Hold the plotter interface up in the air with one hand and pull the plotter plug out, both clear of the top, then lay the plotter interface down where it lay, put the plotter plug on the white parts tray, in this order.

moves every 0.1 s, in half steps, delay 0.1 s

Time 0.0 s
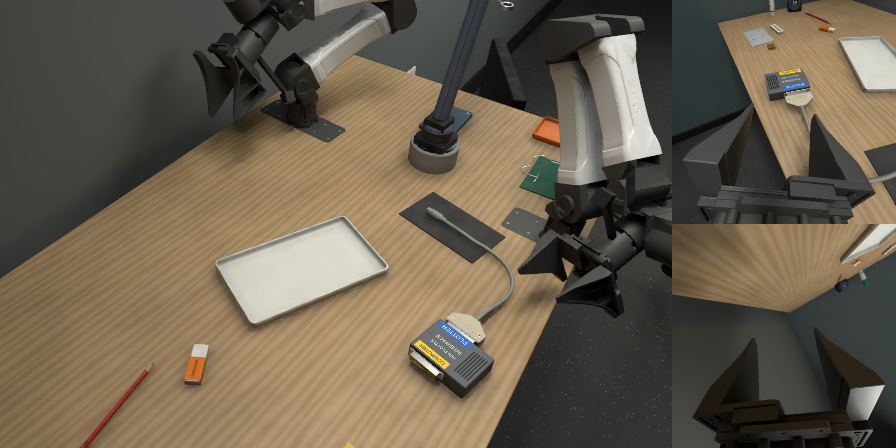C541 R457650493452547426569467435075 L583651393421539452458522588075

hold
R513498491502498496500 L494500495499506496500
R534496476505498489500 L486500488501514487500
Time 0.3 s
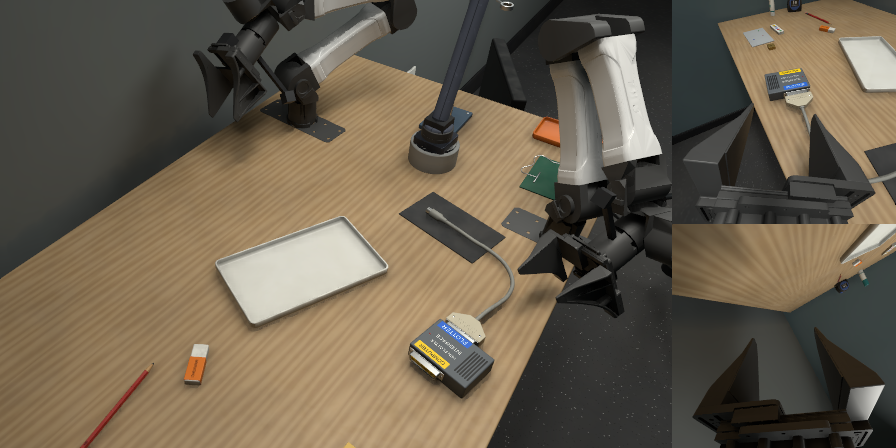C541 R457650493453547426569467435075 L583651393421539452458522588075

R559494456509496481500 L479502473501524477500
R581492441514494478500 L473504465501534470500
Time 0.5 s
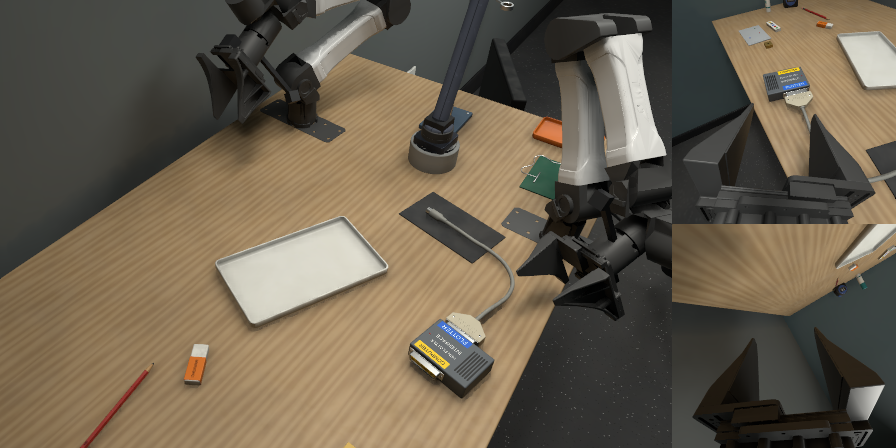C541 R461650490456551426568466435075 L581651391421543457464524590075

R592490433518492477500 L468504459500542466500
R599488428522492479500 L466504458502544464500
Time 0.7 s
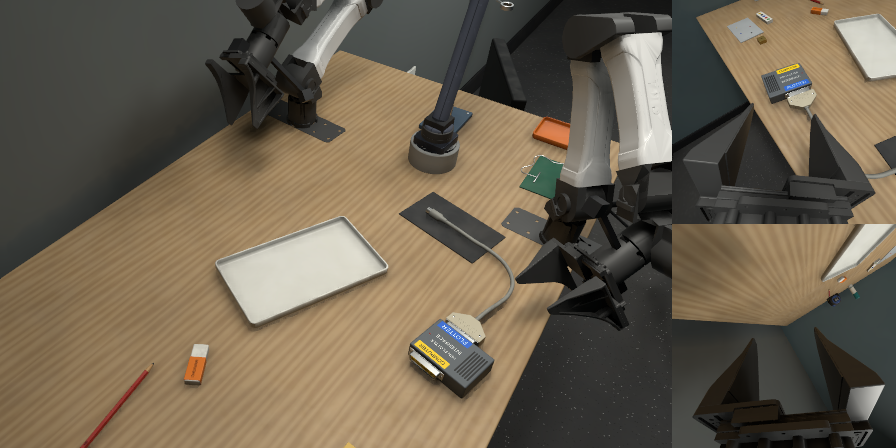C541 R469649484462557428567463435075 L579651387421551466477527594075

R600488427525494483500 L466504458504544463500
R603488428525492487500 L465506461504544463500
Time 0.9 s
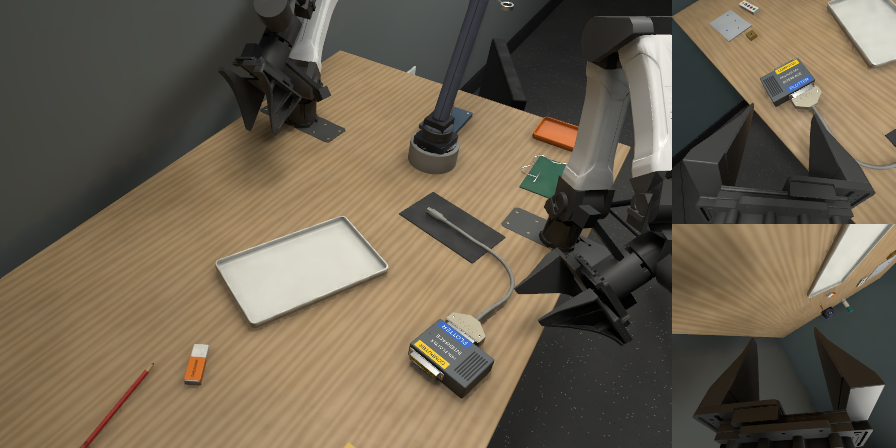C541 R478648478468565431566464434075 L575652383424560477493528596075

R601488429524492493500 L465506461504546463500
R601492429525492497500 L465504461504546463500
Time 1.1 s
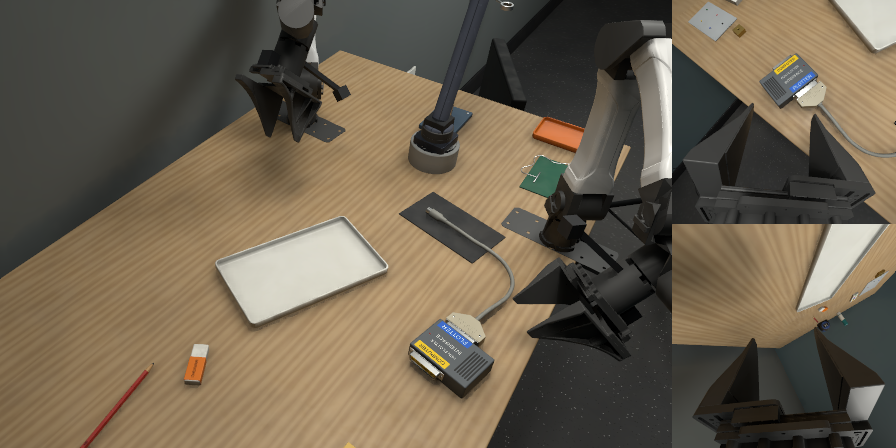C541 R488646471472571435567466434075 L572652378429569487509527596075

R601490429523492501500 L467504460504546461500
R600490430521492505500 L470506460504546461500
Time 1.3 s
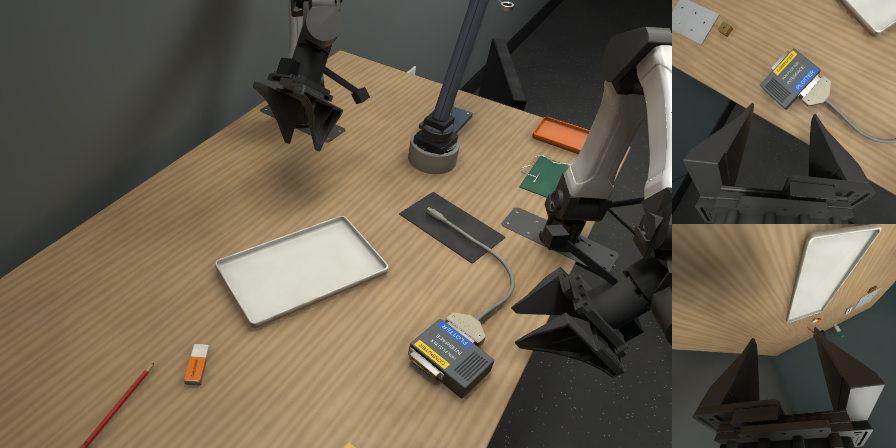C541 R495646466473575439568470433075 L570652375435575495522525594075

R600490430517490510500 L472512464505546462500
R600492430515490514500 L473516468504546463500
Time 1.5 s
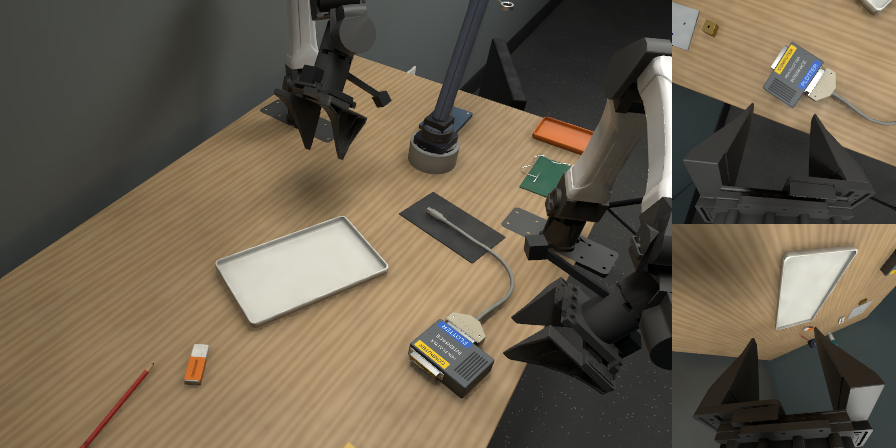C541 R506644457474579444570476433075 L566653369447585506541519589075

R597492432513488518500 L474524477505544465500
R588492438510488518500 L479530488504540468500
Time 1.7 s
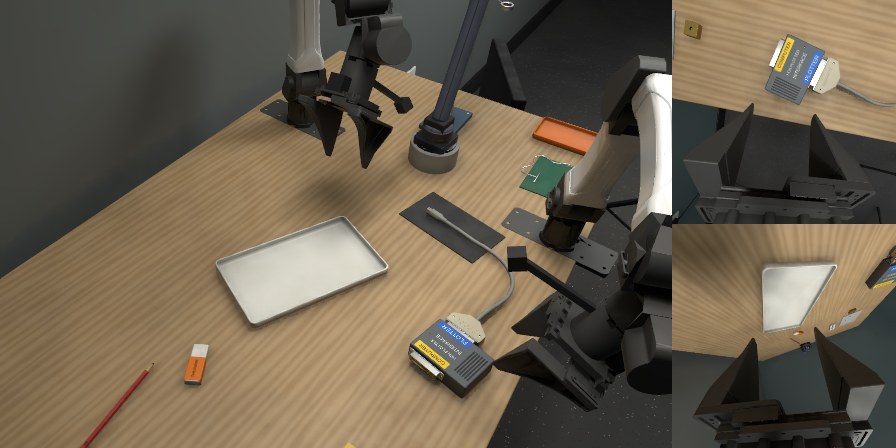C541 R516643450472580446574482435075 L564654366459590513555513583075

R572494449506490515500 L488532496503534473500
R552496463504494512500 L494528502502526479500
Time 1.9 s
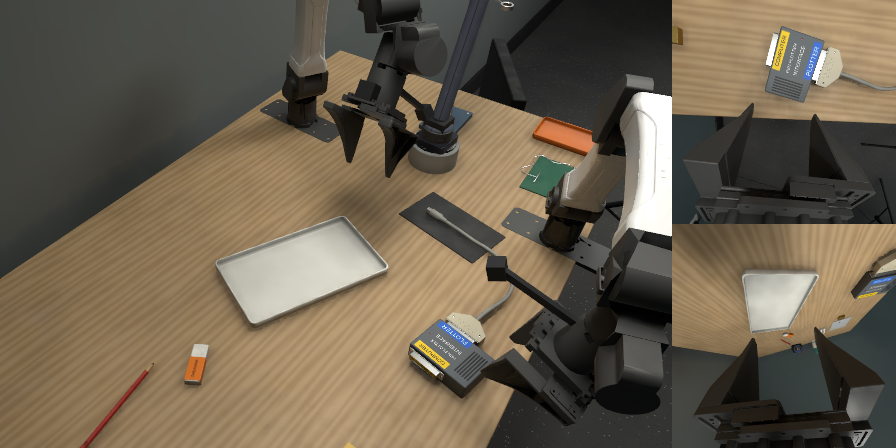C541 R524642445470579447577488437075 L562657365470594518565506575075

R533498477501496509500 L498520504502516486500
R516500488
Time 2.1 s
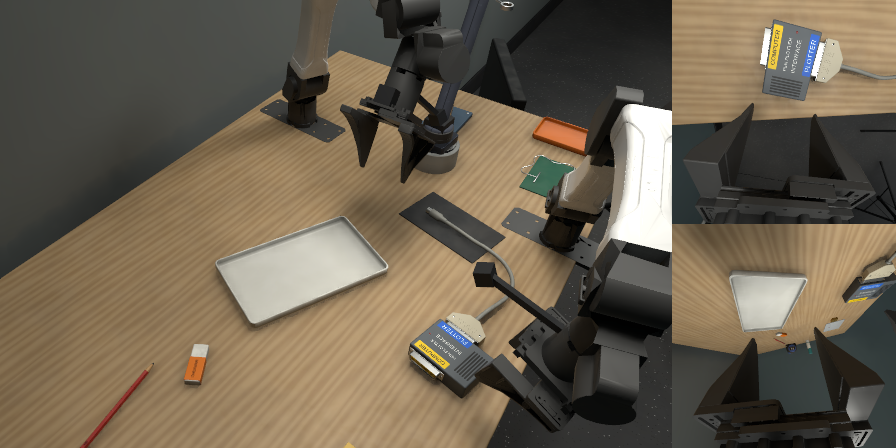C541 R528642442468579447579491439075 L561660365477595521571502570075

hold
hold
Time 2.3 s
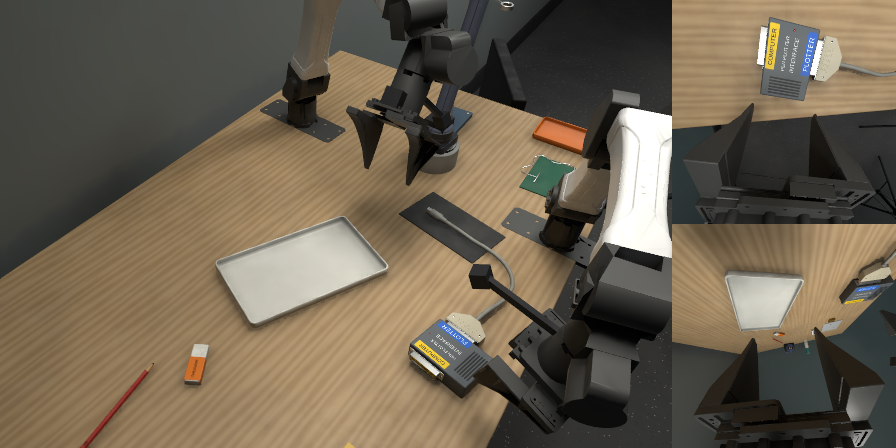C541 R529642441467578447579492439075 L561660365479595521572500570075

hold
L491512509498500501500
L484520516497498502500
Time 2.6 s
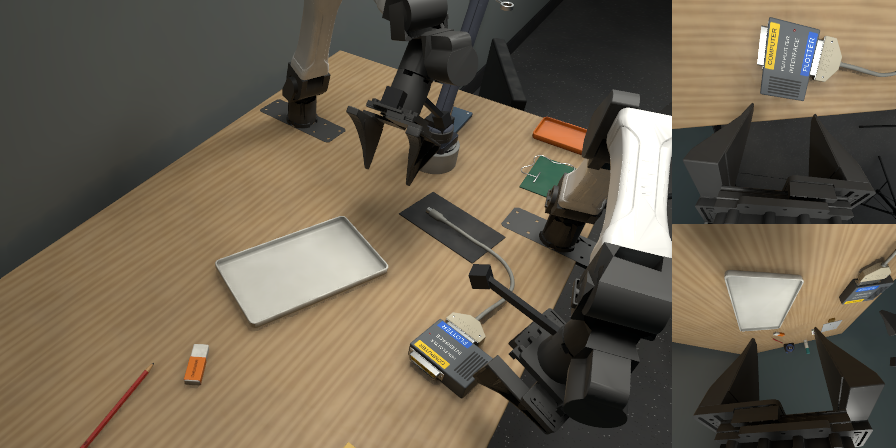C541 R529642441467578447579492439075 L561660365479595521572500570075

L482528520497498502500
L484524516
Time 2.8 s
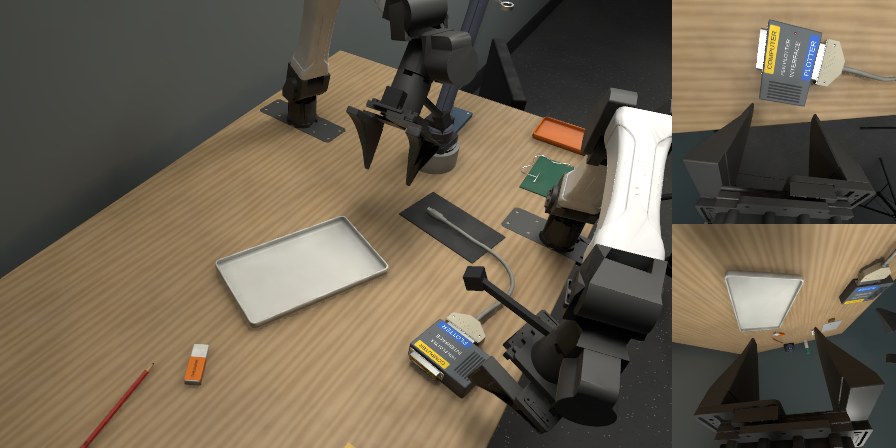C541 R529642441467578447579492439075 L560663367478595520571501570075

L490520510
L493514505
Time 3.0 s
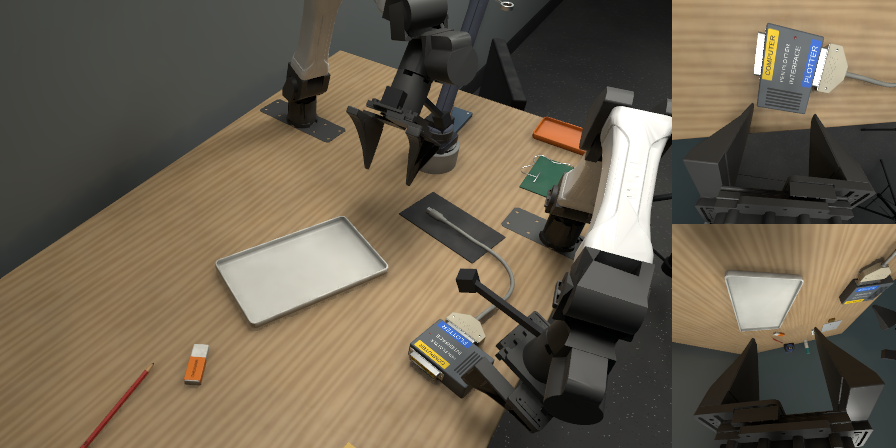C541 R529642441467578447579492439075 L559665368478595520571502570075

L495506503
hold
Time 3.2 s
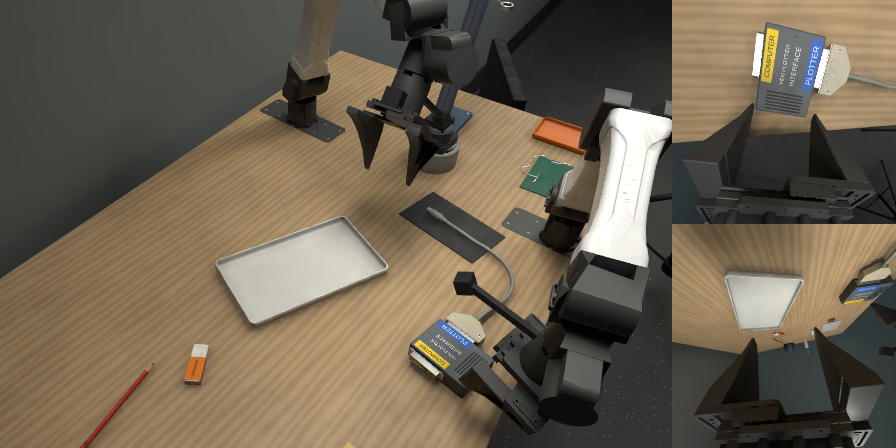C541 R529642441467578447579492439075 L558667368478596520571502570075

L497498502
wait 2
L495506503501500502500
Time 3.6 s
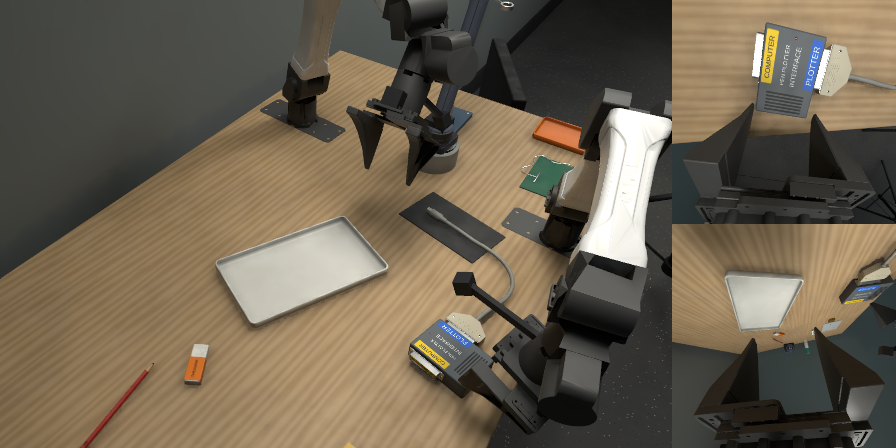C541 R529642441467578447579492439075 L558668368478596520571502570075

L493516505
L493524505
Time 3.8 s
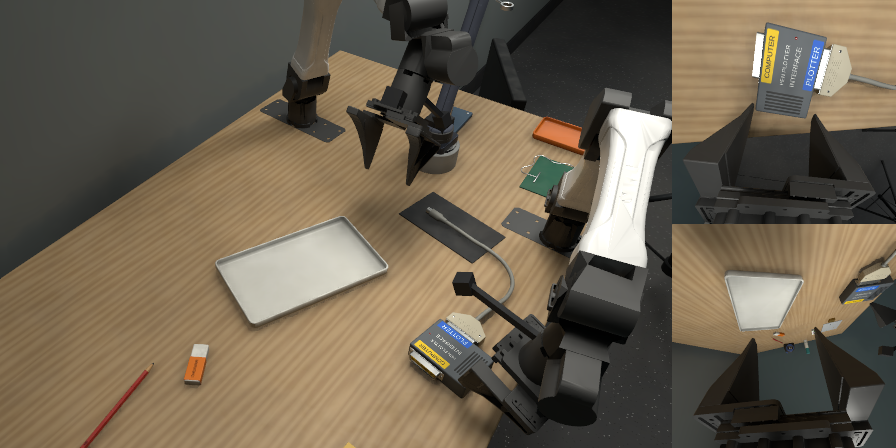C541 R529642441468578447579492439075 L558668368478595520571502570075

L492528506
L492532506501498502500
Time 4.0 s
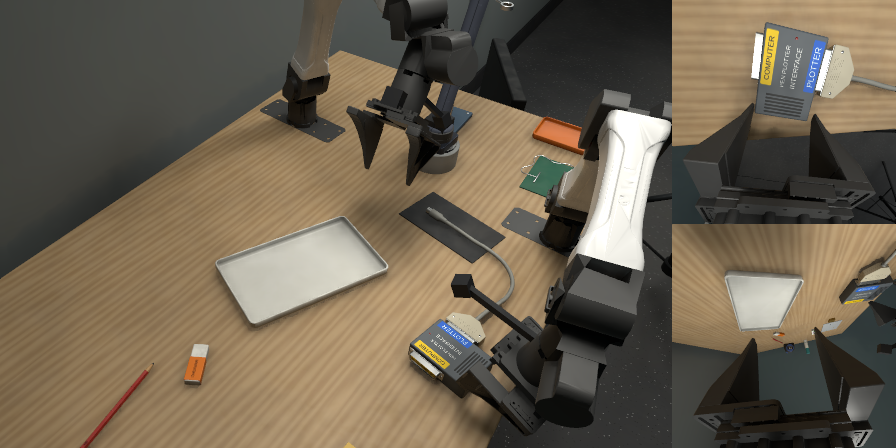C541 R529642441468578447579492439075 L558670369477595520571502570075

L493532507
L495526506
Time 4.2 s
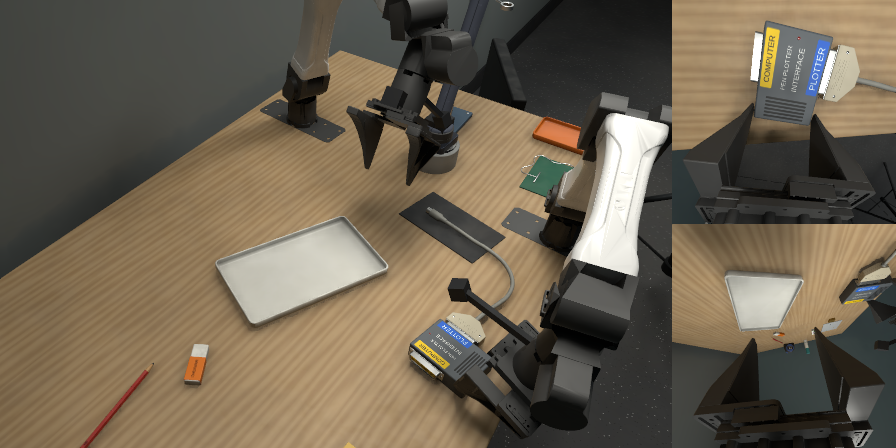C541 R529642441468578447579492439075 L557671369477595519571503570075

L495516503
L497508502
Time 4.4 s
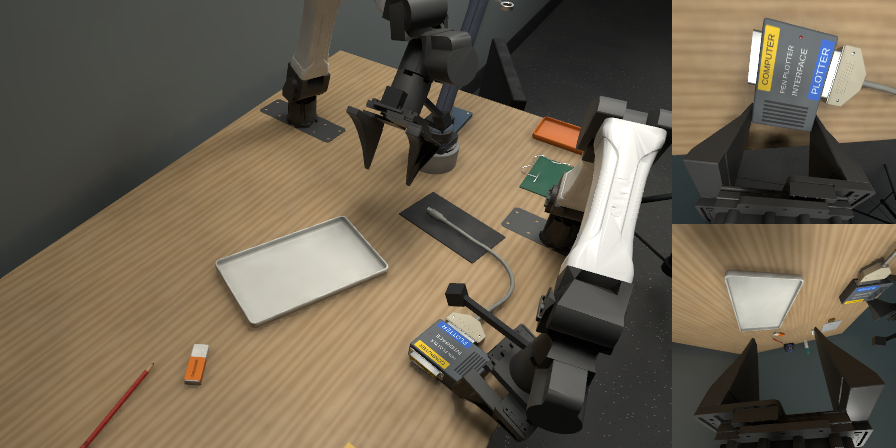C541 R529642441468578447579492439075 L557675369477595519571503571075

hold
hold
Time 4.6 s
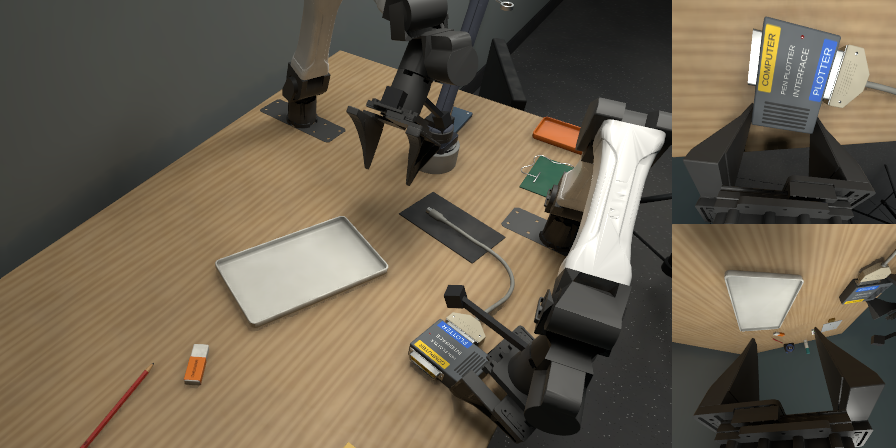C541 R529642441468578447579492439075 L557675369477595519571503571075

L496506505501500502460
L497506502501500502460
L498504504502500499460
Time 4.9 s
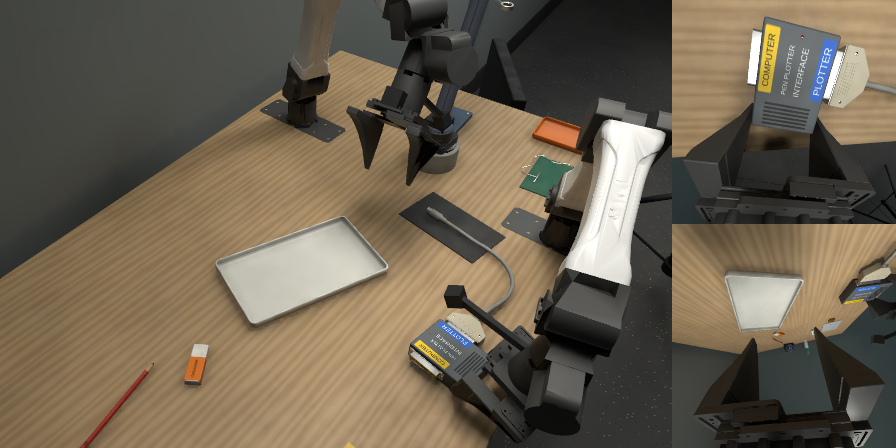C541 R529642441468578447579492439075 L556675369476595519571503571069

L496504505502500499490
R504500492 L498496504500500500490
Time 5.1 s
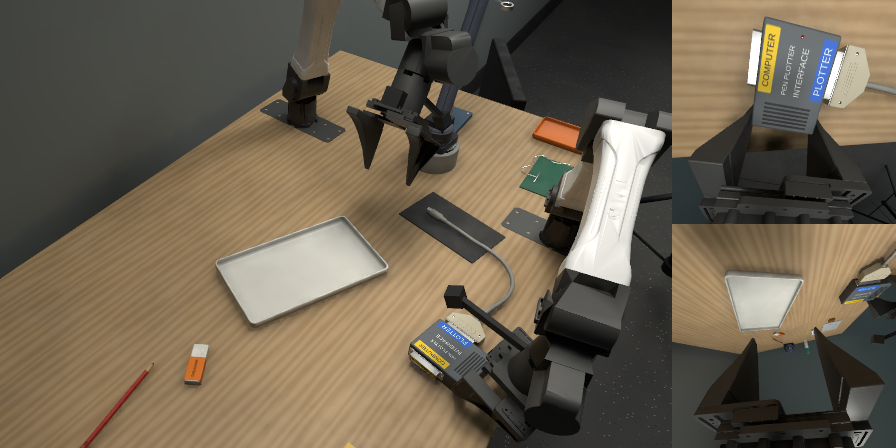C541 R529642441468578447579492439075 L557675369477595519571503571069

R510500486 L498480504501500502490
R519498475498498501500 L498456504500498500500
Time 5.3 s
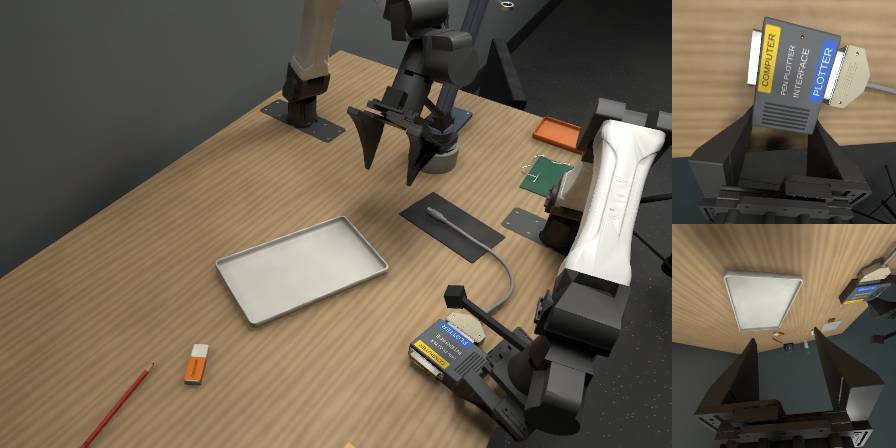C541 R530642440467578447579492439075 L557675369477595519570503571069

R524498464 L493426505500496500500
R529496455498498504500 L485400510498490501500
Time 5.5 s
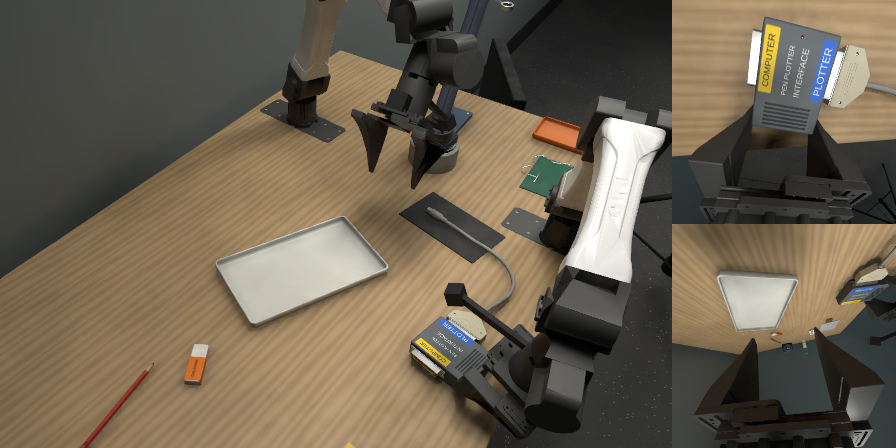C541 R532641438468578446579491440075 L557673370478596520570502571069

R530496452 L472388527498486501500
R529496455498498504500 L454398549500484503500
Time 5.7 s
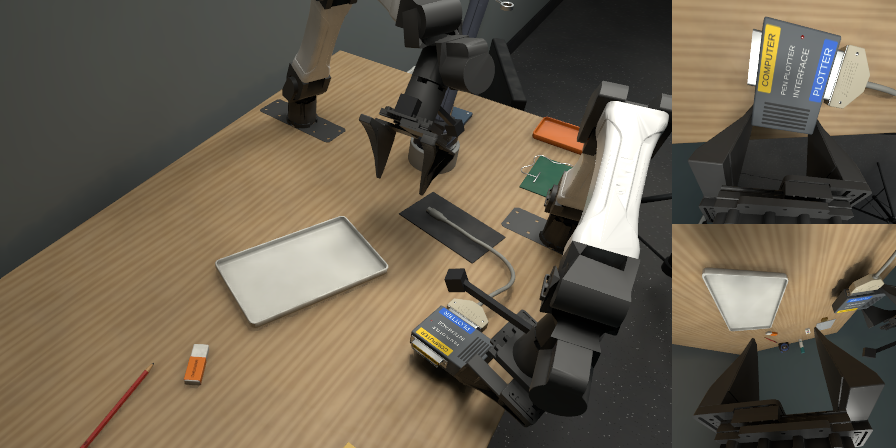C541 R535641433467577445580491440075 L556664370478596517568502574069

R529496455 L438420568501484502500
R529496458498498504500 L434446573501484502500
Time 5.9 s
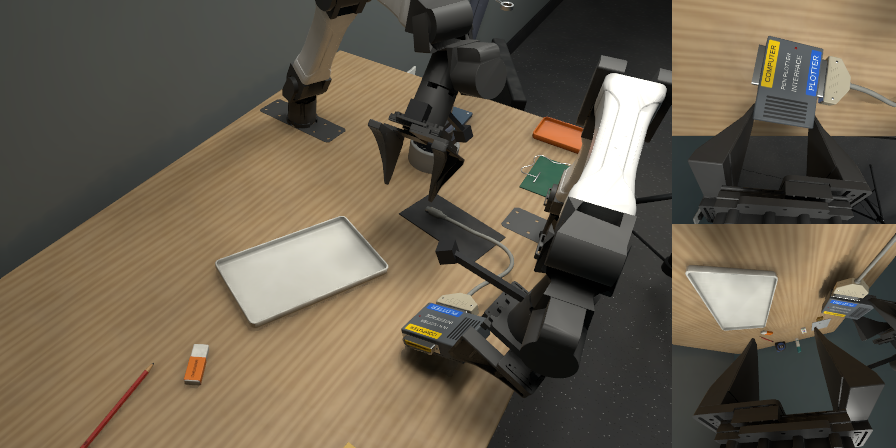C541 R537640429467577445580491440075 L551656375477596516564503577069

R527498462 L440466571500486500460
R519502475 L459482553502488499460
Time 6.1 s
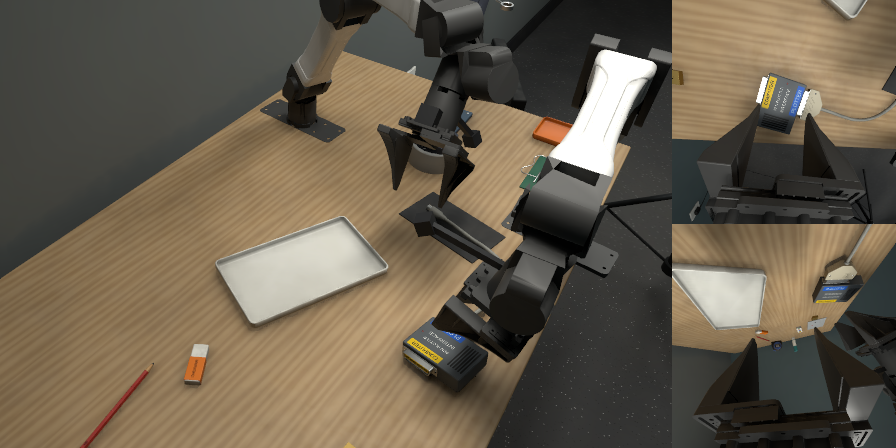C541 R540640425467576444580491441075 L545651381476596514560503580057

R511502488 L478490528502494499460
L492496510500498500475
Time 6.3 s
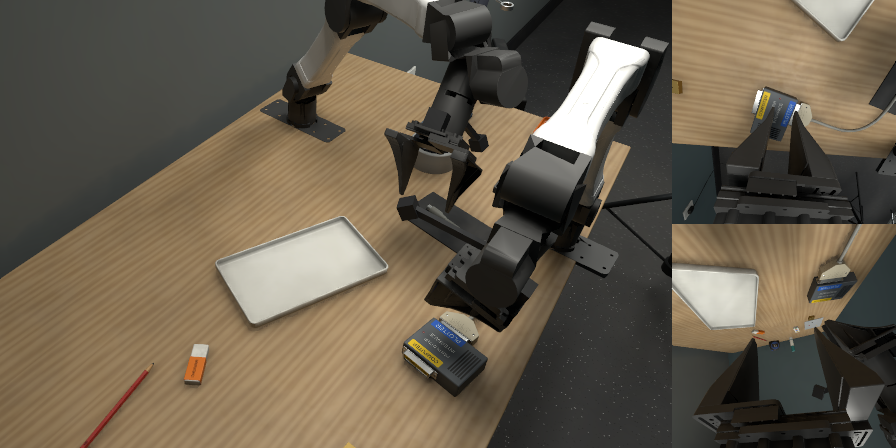C541 R542640423467576444580491441075 L541650385476596514558503582025

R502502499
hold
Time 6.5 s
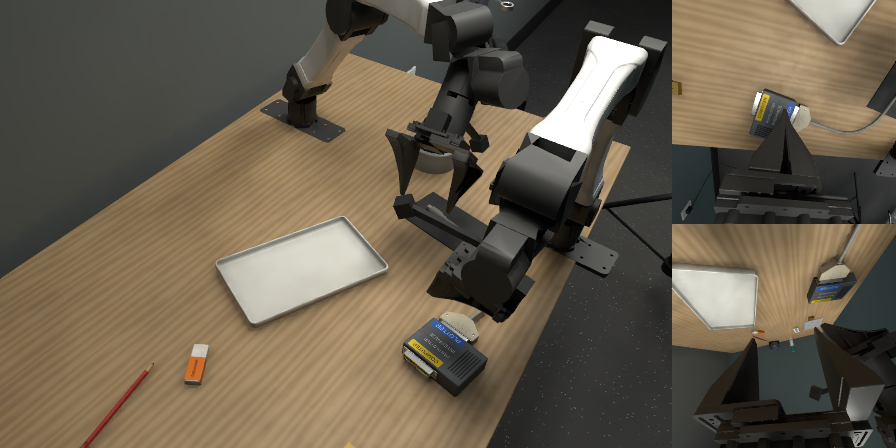C541 R542640422467576444580492441075 L540650386476596514557502582000

R500500500500500500500 L500500500500500500500
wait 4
L512504486500504500540
L526510472501508502540
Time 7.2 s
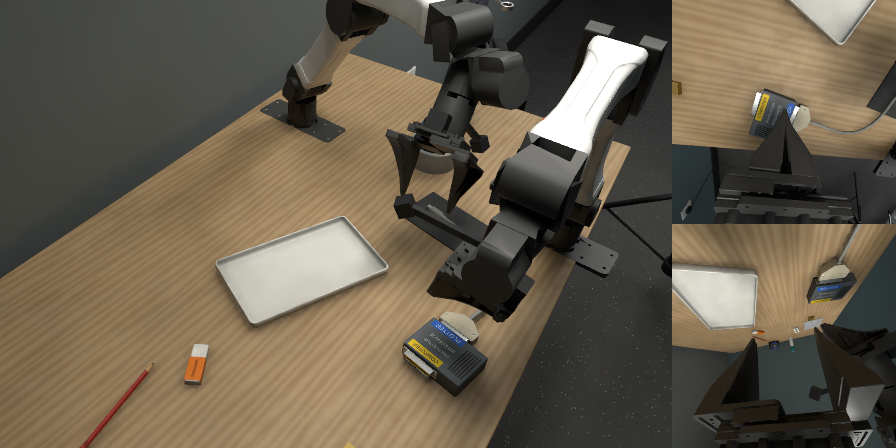C541 R542640422467576444580492441075 L541650386476596514557502582000

L541516454501512502540
L551520444501516502540
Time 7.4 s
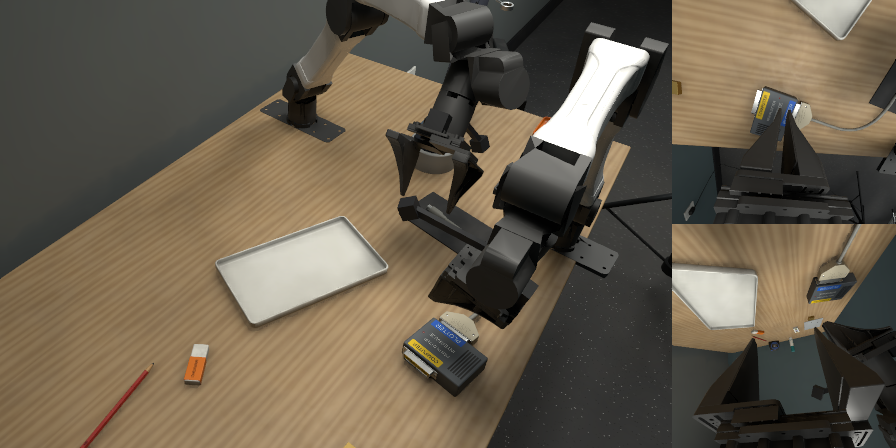C541 R542640422467576444580492441075 L543651384476596515559502581019

L555528439503518500535
L555536442503518500500
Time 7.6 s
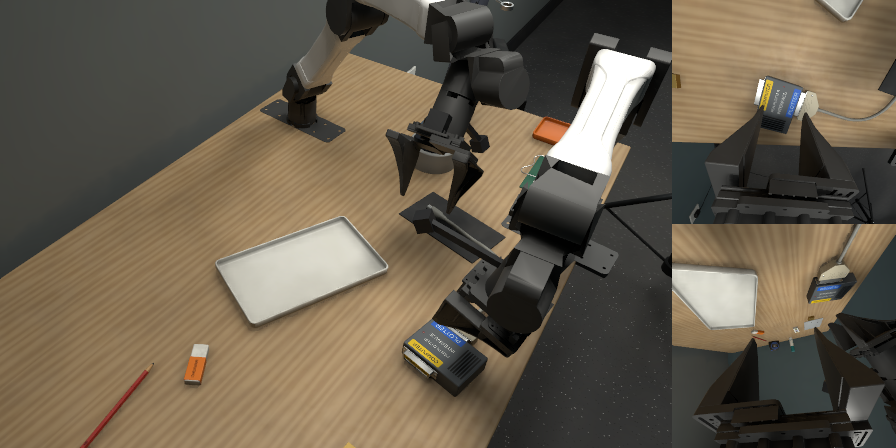C541 R542640422467576444580492441075 L546652380476596515562502579050

L543546453503514500500
L533552467501508502500
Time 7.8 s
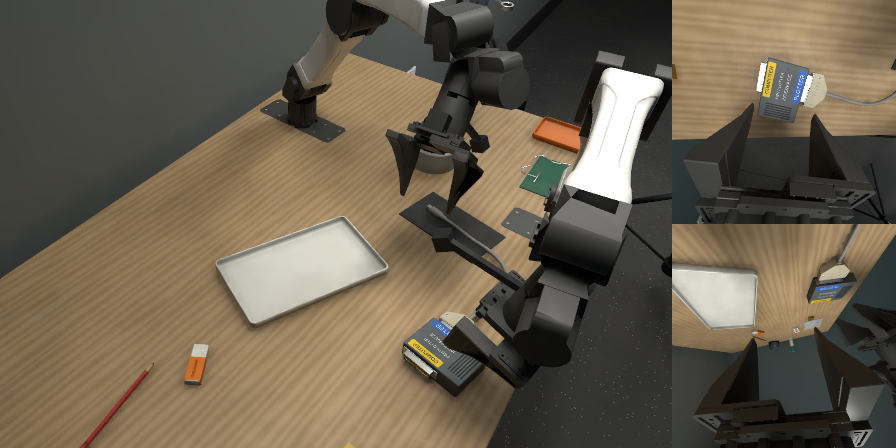C541 R542640422467576444580492441075 L551655374477596517566502575075

L512550486501504502500
L497542500
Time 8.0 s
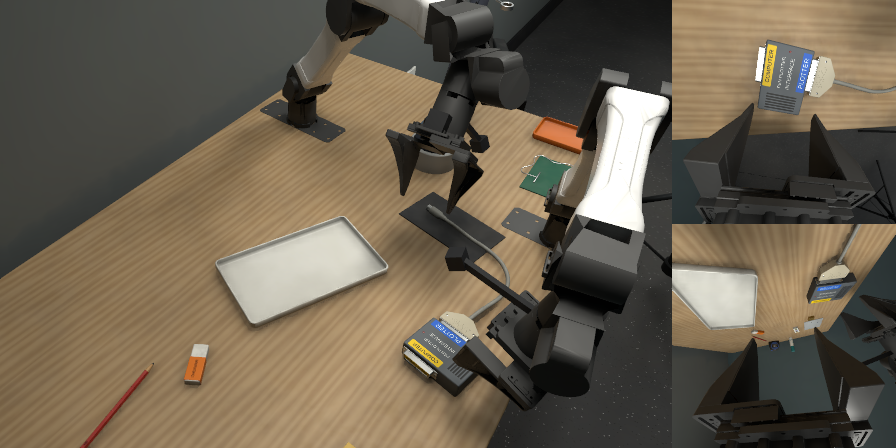C541 R542640422467576444580492441075 L556660370478596519570502572075

L495532503
L495524503502500499500
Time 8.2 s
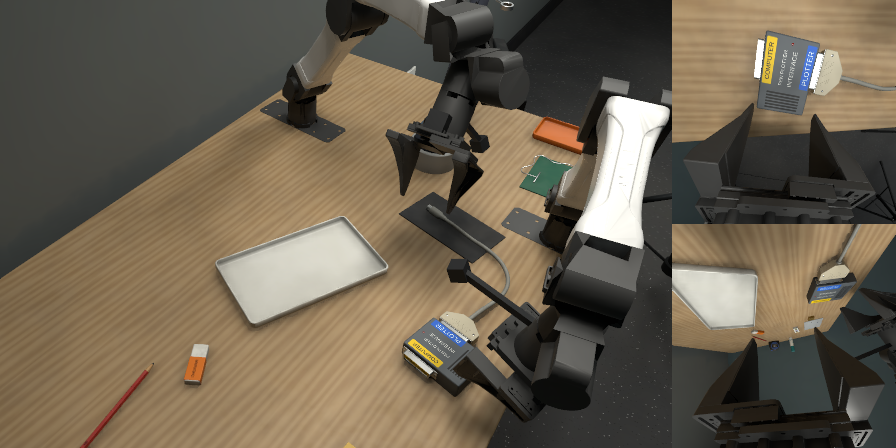C541 R542640422467576444580492441075 L556664369477596519570503571075

hold
hold
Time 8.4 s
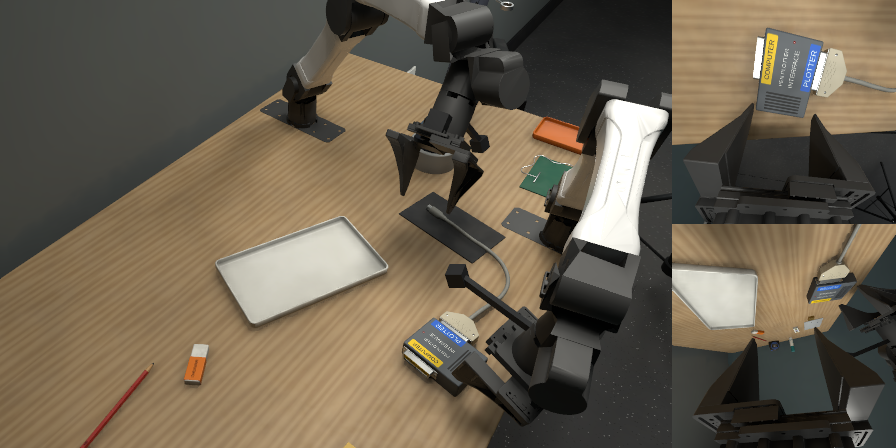C541 R542640422467576444580492441075 L555666369477596519570503571075

hold
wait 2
L496512501
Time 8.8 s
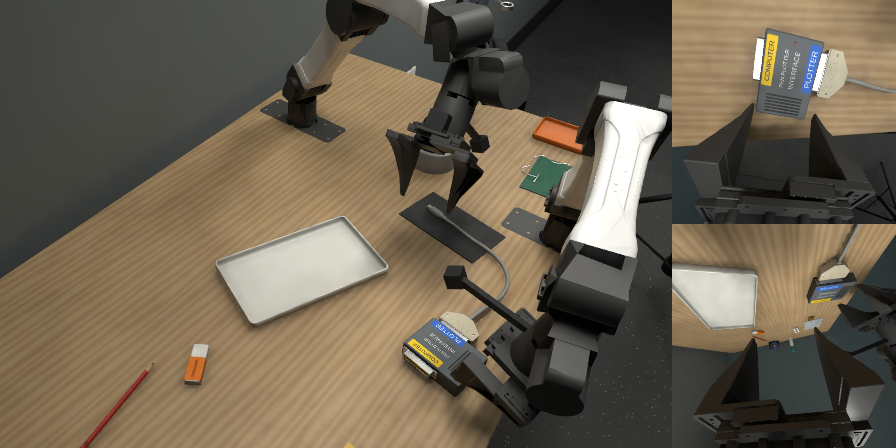C541 R542640422467576444580492441075 L555666370478596519570502571075

L494518502
L493526505501500502500
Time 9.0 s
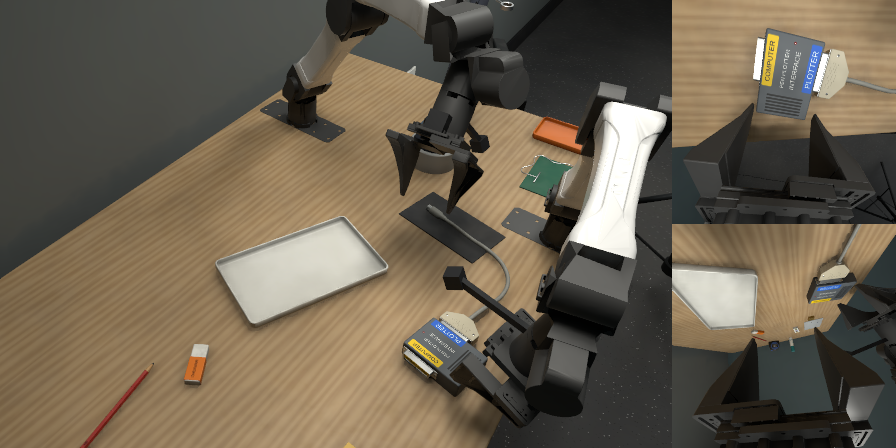C541 R542640422467576444580492441075 L555667370478596519570502571075

L493532505
L495536503
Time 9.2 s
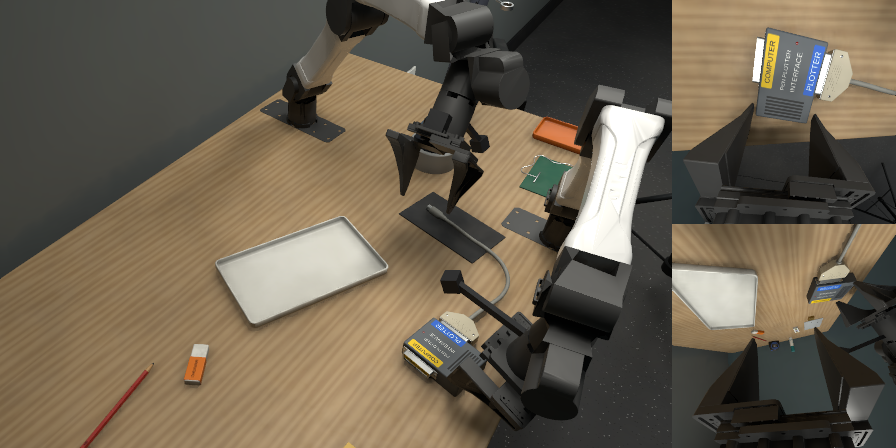C541 R542640422467576444580492441075 L555669370477595519570503571075

L495534503
L495528503501500502500
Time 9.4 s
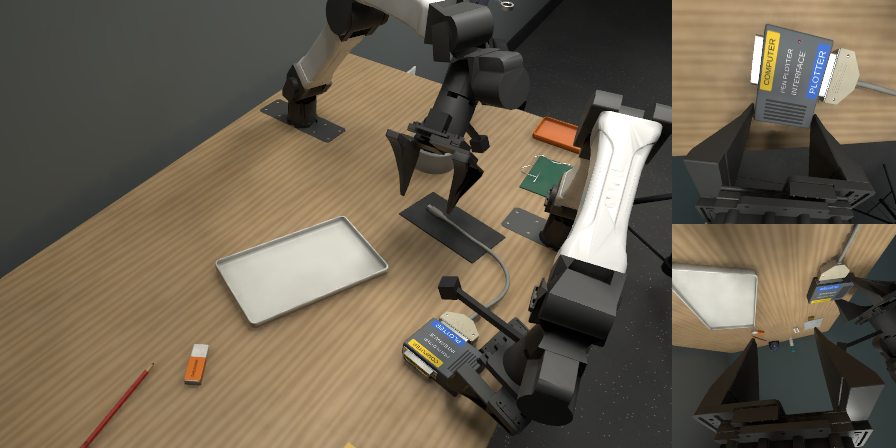C541 R542640422467576444580492441075 L554673370477595519570503571075

L495520503
L497512502
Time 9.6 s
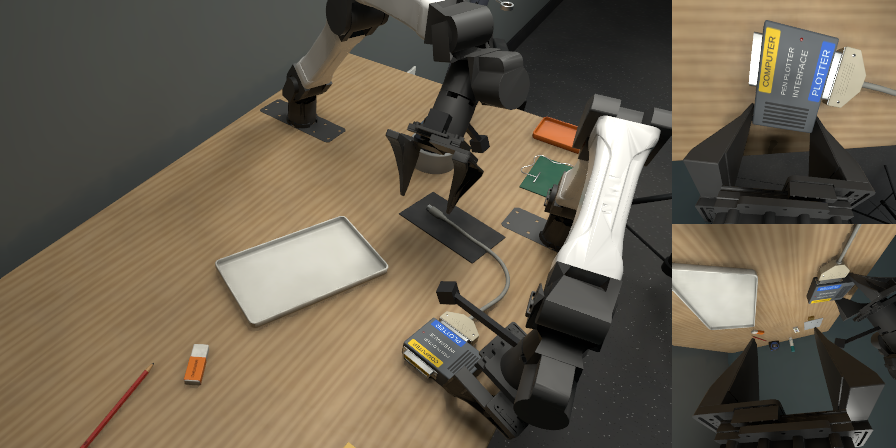C541 R542640422467576444580492441075 L554675370477595519570503571075

hold
hold
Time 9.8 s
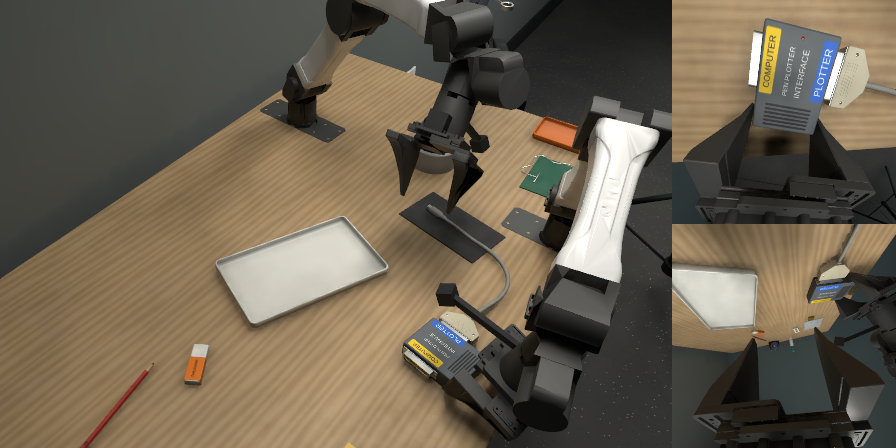C541 R542640422467576444580492441075 L554675370476595519570503571075

L496504505501500502460
L498506504501500502460
L498504504502500499460
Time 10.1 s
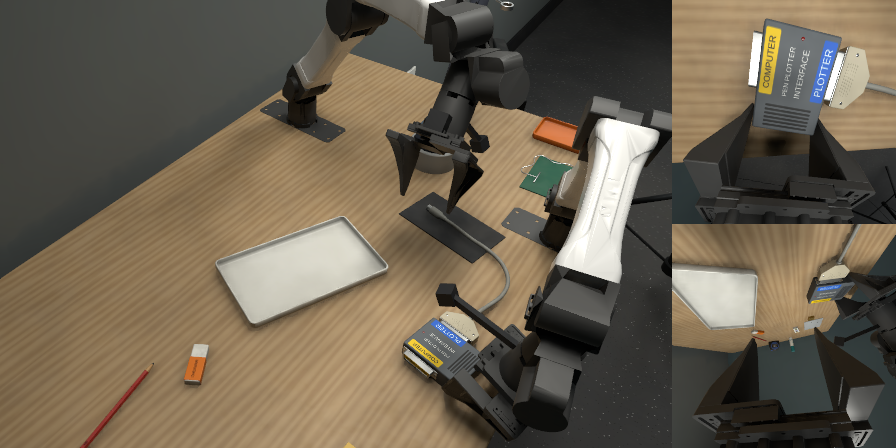C541 R542640422467576444580492441075 L554675370476595519570504571075

L495504503500500500490
L498500501500500500490
L498488501500500500490
R502500499 L497470502
